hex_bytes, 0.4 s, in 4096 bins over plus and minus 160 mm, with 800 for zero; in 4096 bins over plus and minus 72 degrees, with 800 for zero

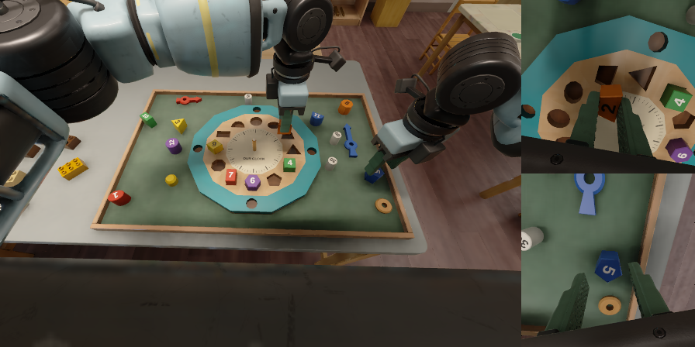R 258 357 226, 0 100 1, 96 0 30, 45. L 55 341 333, 0 100 -1, 3 -1 -100, 20. Base. Head 1 60. Camera 421, 0 87 50, 100 0 0

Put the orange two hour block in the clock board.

8018058048008008009778A37BE8A67F97FC84EE01800800800800800
